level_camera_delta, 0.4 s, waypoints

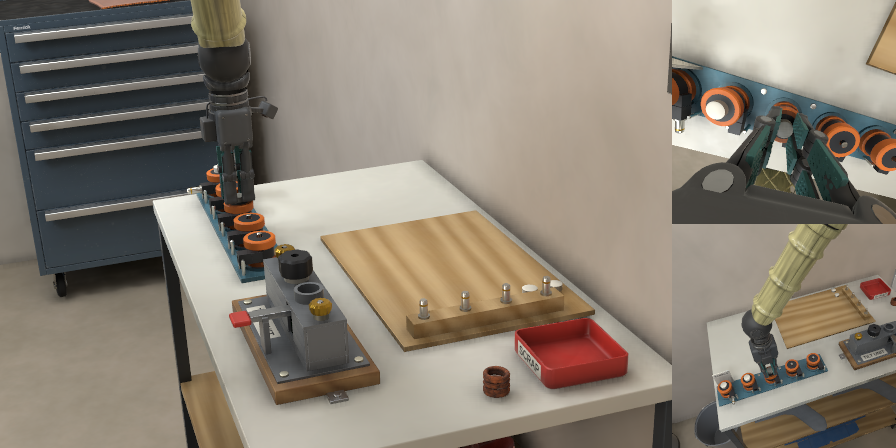R -202 610 1681, 0 100 0, 29 0 -96, 18. Camera 686, -2 38 93, 100 6 0

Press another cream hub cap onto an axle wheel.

R500514500500500500482
